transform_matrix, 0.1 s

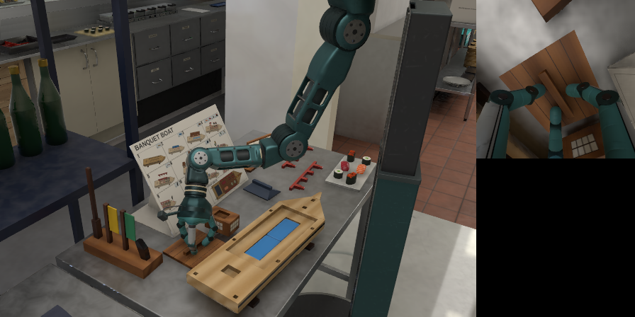R 392 287 25, -1 0 -100, 20 -98 0, 35, tips 0 -26 153, 23 13 152, -22 13 152. Base. Camera -15 1223 831, 26 -85 -46, -95 -31 2
matrix: 0.980 0.199 -0.006 0.392 0.199 -0.980 0.001 0.287 -0.006 -0.003 -1.000 0.025; gripper: 0.035; thumb: 0.000 -0.026 0.153; index: 0.023 0.013 0.152; middle: -0.022 0.013 0.152
base: 0.000 0.000 0.000

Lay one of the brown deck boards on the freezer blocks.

matrix: 0.980 0.199 -0.005 0.392 0.200 -0.980 0.002 0.287 -0.004 -0.003 -1.000 0.023; gripper: 0.036; thumb: 0.000 -0.027 0.153
base: 0.000 0.000 0.001
